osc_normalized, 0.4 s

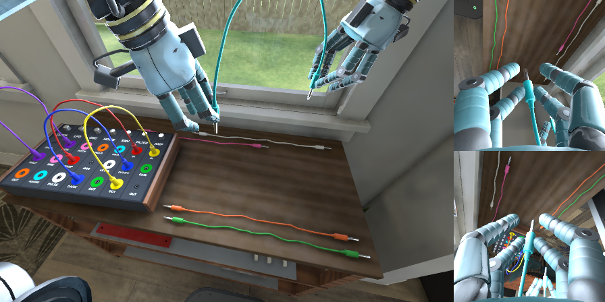R 534 -123 348, -2 38 -92, -88 -44 -17, 23, tips 19 -19 131, 19 19 131, -19 13 134, -19 -12 134. L 375 98 347, 24 -29 -93, 94 31 15, 23, tips 19 20 131, 19 -19 131, -19 -12 133, -19 12 134. Base. Camera 131 12 537, 66 12 -75, 18 -98 0

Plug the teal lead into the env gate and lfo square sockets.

[0.000, 0.000, 0.000, 0.000, 0.000, 0.000, 0.59, 0.000, 0.000, 0.000, 0.000, 0.000, 0.000, 0.000, 0.000, 0.000, 0.000, 0.000, 0.000, -0.003, -0.006, -0.003, 0.000, 0.000, 0.000, 0.59, 0.000, 0.000, 0.000, 0.000, 0.000, 0.000, 0.000, 0.000, 0.000, 0.000, 0.000, 0.000, -0.029, 0.529, 0.000]
